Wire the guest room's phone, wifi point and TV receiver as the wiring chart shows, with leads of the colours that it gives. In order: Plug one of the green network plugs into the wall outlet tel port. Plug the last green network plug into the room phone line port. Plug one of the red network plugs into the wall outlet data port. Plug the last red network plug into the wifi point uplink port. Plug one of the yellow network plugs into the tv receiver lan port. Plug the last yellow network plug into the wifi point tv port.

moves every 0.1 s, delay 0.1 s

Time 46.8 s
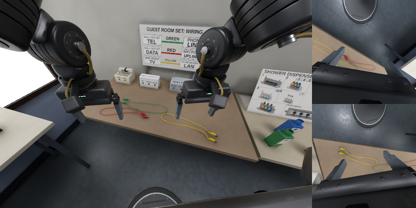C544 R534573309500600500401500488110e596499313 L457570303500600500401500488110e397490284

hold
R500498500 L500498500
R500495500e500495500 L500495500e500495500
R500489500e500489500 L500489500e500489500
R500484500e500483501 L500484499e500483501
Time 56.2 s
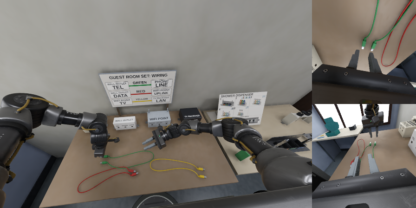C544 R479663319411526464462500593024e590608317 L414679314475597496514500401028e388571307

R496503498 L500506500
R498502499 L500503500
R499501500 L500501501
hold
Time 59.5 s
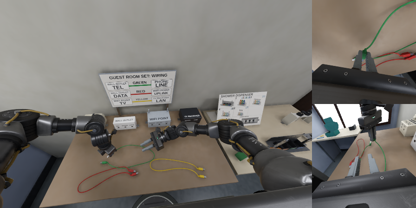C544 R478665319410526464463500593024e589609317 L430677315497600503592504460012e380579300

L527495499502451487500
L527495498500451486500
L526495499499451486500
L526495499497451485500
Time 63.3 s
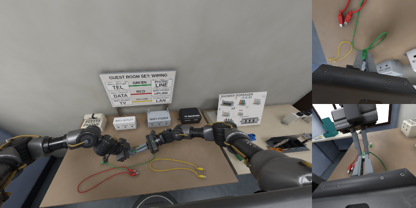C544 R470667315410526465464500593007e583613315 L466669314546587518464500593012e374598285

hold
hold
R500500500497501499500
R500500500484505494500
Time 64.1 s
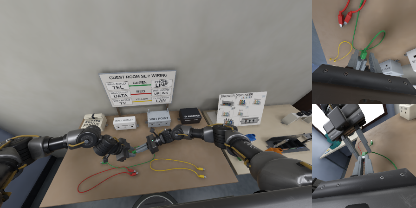C544 R470667315410526465481549585007e583617312 L466669314546587518464500593031e374598285

R500500500449514481500 L501501500
R500499500452513482500
R500500500457512484500
R500500500470509489500
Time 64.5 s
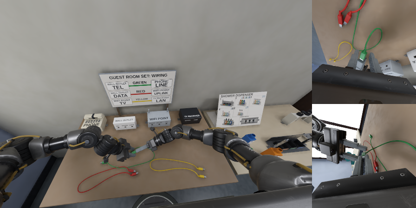C544 R470667315410526465514593533007e582621308 L466670314546587518464500593031e375598285

R500500499482505493500
R500499500492502497500
hold
hold
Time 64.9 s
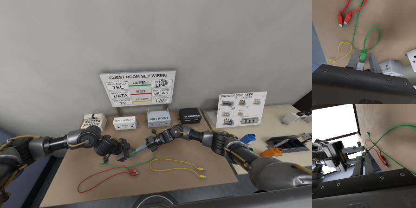C544 R470667315410526465524597509007e582622308 L466670314546587518464500593031e375598285

R500500500500500500500 L500501500500500500469
hold
hold
hold
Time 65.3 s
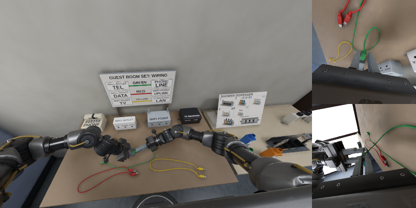C544 R470667315410526465524597509007e582622307 L466670314546587518464500593015e375599285

hold
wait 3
R500500499500500500519
hold
hold
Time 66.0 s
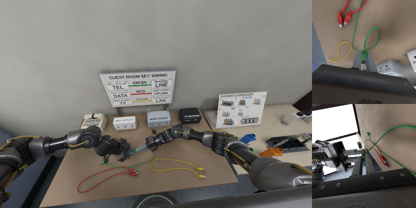C544 R470667315410526466524597509025e582622307 L466670314546587518464500593014e375599285

hold
R505498502
R513496505
R518495507 L496501503498496500500e500496502
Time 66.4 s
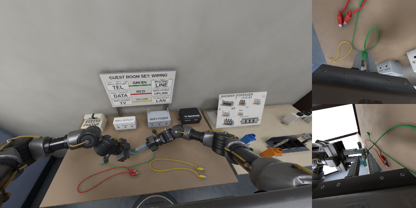C544 R472667316410526466524597509026e584621308 L466670314546587518464500593014e375599285

R519494507 L489503509495489502500
R514496505 L478507519492479504500
R507498503 L466512529489469507500
L457514536488461508500
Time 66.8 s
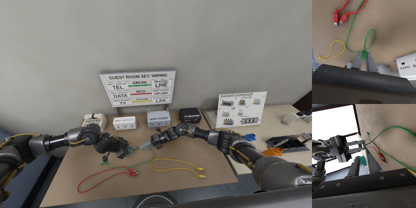C544 R478665318410526466524597509026e588619308 L457673321536591520439507579014e374596287

L452515540489455508500
L450516542492452508500e510496512
L450515542495451508500
L456514541498457508500
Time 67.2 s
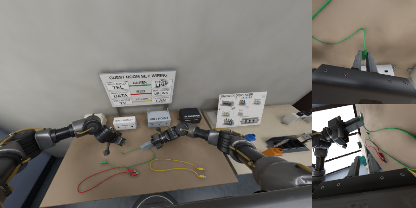C544 R478665318410526466524597509026e588619308 L437679338512596524403506523014e378595291

L466513538500467506500
L478511532501479504500
L488508524501490502500
L495506516
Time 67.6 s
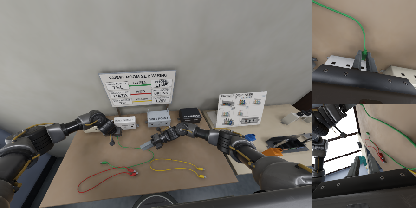C544 R478665318410526465524597509026e588619308 L426684351498597525401500490014e384596295

L499503511
L500502506
L500501504
hold
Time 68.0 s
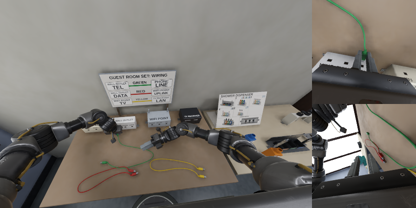C544 R478665318410526465524597509026e588619308 L426685354497597525401500489014e386597296

hold
hold
L498500504
L496500509
L496500512
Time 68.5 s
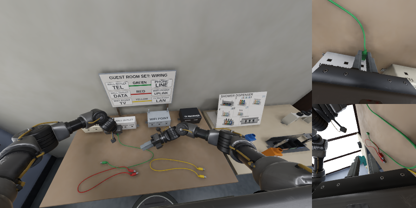C544 R478665318410526465524597509026e588619308 L425685356497597525401500489014e387596297

L497500512
L498499510
L499499508
L499499507
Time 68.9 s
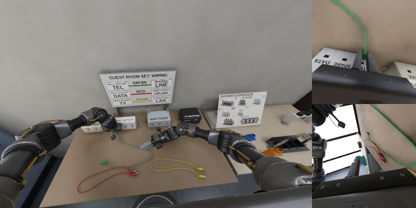C544 R478665318410526465524597509026e588619308 L424685360497597525401500489014e389596299

L500500507
L500500508
L500500509
L500500511
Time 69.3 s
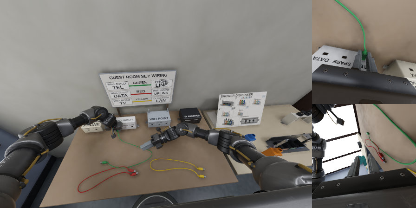C544 R478665318410526466524597509026e588619309 L424685363497597525401500490014e391596301

L499500511e505495506
L499500512
L499500511
hold
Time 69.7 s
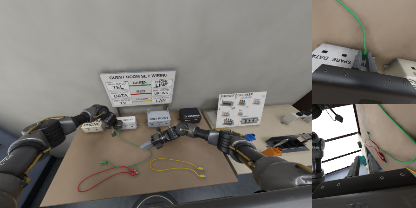C544 R478665318410526466524597510026e588619309 L424685365497597524401500490014e392594303

hold
L500500503
L500500499
L501500498
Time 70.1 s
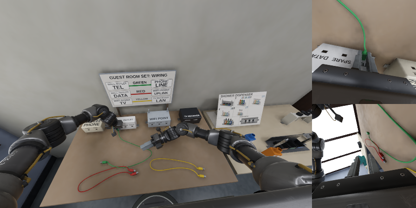C544 R478665318410526465524597509026e588619308 L424685364497597525401500489014e391594302

L501500498
hold
hold
hold
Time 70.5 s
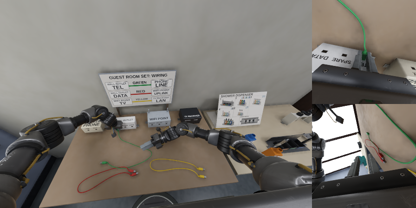C544 R478665318410526465524597509026e588619308 L424685364497597526401500489014e391595301

L501499498499501500514
hold
hold
hold
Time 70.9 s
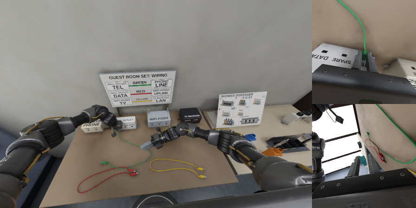C544 R478665318410526465524597509026e588619308 L424685363497597525401500490027e391594301

hold
hold
R500500500504499501497 L500496498
R500500500510497504500 L500486494
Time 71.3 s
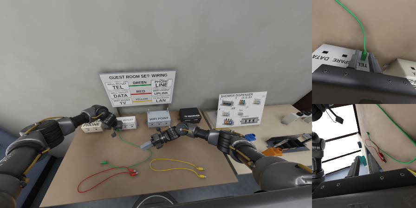C544 R478665318410526465524597511023e589619308 L424684363497597525400500490028e391594301

R500500500520494508500 L500480489500509502500
R500500500530491511500 L499482483498525507500
R500500500538489514500 L498489478496539512500
R499500501542488516500 L496495477495547514500
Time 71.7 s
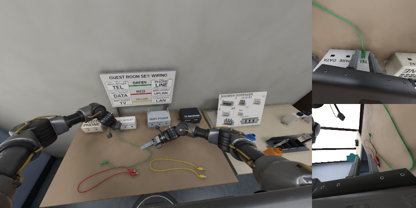C544 R478665318410526465506587550023e589617311 L424677357496597524403491521028e386589300

R500501501545487517500 L496500477494551514500e495483504
R500501501546487517500 L496500478493552514500e497483505
R500500500544487516500 L496499478493553514500
R500500500540488515500 L496500477492553513500
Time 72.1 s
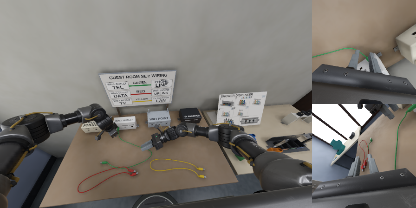C544 R477666318410526465476538589023e589612314 L422677347492598519446480582028e383583301

R500500500532491512500 L496500478491552512500
R500501500522494509500 L496500478491552511500
R500500501513496505500 L497500478491553511500e500488504
L496500478490553510500e501487505
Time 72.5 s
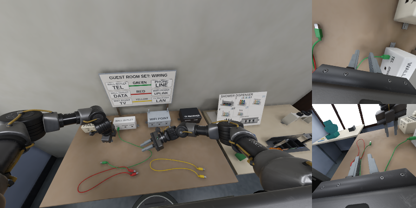C544 R478666319410526464464501593023e588610316 L421677338488598514520488597028e383579302

L496499478490553510500e502488505
R500500499 L496500478489553509500e501490504
L496500477488554508500e502490504
L496500477488554508500
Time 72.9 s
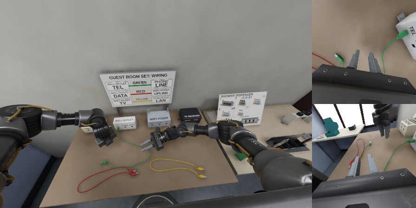C544 R477665319410526464463500593023e588610316 L419677329485598509583508556028e383574304

L496499478488553507500
L496500478487552506500
L496500478486552506500
L496500478486553505500e506490506
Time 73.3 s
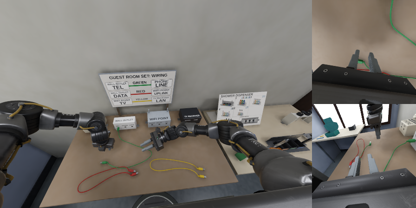C544 R477666319410526464463500593023e588610316 L417677320480598504596520481028e385572305

L497499478486552504500e507491506
L496499477485552504500e501500501
L496500478485551503500e499506498
L496500479485549502500
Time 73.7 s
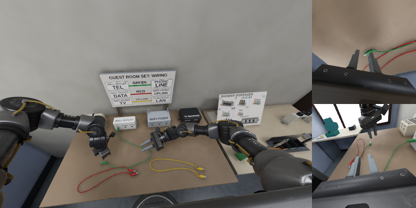C544 R477665319410526464463500593023e588610316 L416677311477597500556513418028e385571306

L496502483487541502500
L498507488491529501500
L500510492494517501500
L500510497497508500500
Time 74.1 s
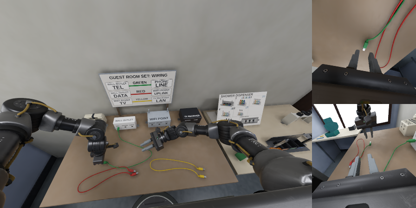C544 R477666319410526464463500593023e588610316 L415679305475597497514501401028e387572307

L500508499
L499506500
hold
hold
